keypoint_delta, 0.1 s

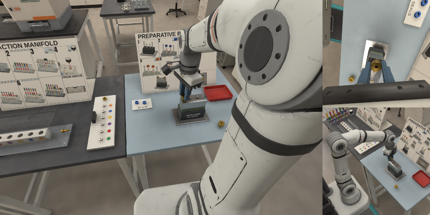R 95 432 463, 0 100 0, -47 0 88, 25. Camera 1423, 0 74 67, 100 0 0

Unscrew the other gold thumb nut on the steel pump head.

R500500501513500519486501481
